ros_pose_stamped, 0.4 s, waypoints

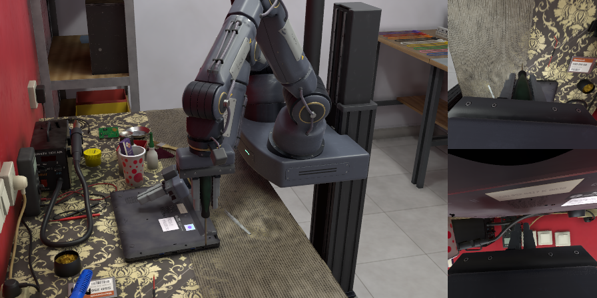R 503 208 54, 91 -7 -42, 7 100 -1, 4. L 396 507 194, 0 0 -100, 100 1 0, 26. Base. Camera 588 1452 747, -22 -89 -41, -97 23 1
right_pose: {position: {x: 0.5032, y: 0.2083, z: 0.0540}, orientation: {x: 0.028, y: 0.842, z: -0.022, w: 0.539}}
right_gripper: {position: 0.0038}
left_pose: {position: {x: 0.3964, y: 0.5072, z: 0.1945}, orientation: {x: 0.705, y: 0.709, z: 0.000, w: 0.001}}
left_gripper: {position: 0.0262}
base: {forward: 0.0000, left: 0.0000, turn_left: 0.000}

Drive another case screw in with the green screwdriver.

right_pose: {position: {x: 0.5035, y: 0.2078, z: 0.0370}, orientation: {x: 0.029, y: 0.837, z: -0.021, w: 0.546}}
right_gripper: {position: 0.0059}
left_pose: {position: {x: 0.3968, y: 0.5067, z: 0.1947}, orientation: {x: 0.705, y: 0.709, z: 0.000, w: 0.000}}
left_gripper: {position: 0.0000}
base: {forward: -0.0001, left: 0.0000, turn_left: 0.000}
